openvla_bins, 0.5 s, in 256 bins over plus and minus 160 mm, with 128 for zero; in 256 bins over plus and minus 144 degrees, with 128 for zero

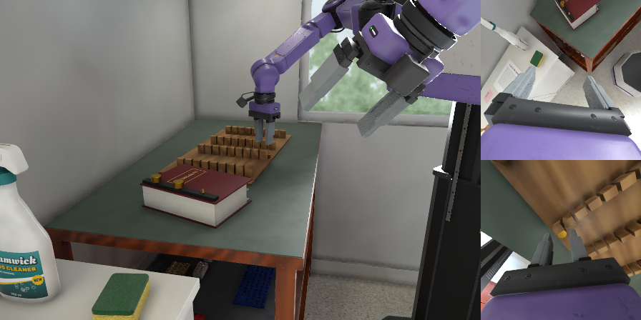R 77 -68 1262, 1 94 33, -70 -23 67, 34. L 132 -64 514, -52 59 61, 85 30 44, 94. Base. Camera 436, -1 -94 -34

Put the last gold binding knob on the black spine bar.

133 127 133 128 125 127 93 128 128 128 128 128 128 255 128 128 128
